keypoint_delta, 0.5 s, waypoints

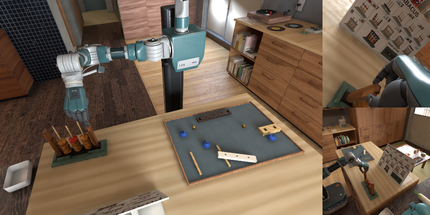R -316 470 503, -6 100 -2, 27 -1 -96, 12, tips 15 28 124, 15 64 125, 7 45 63, -11 43 56, -22 42 51. Base. Camera 1444, -4 64 77, 100 6 0

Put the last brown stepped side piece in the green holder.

R501507500502500489496500512t501510498i502490497m500500500r500500500l501500501
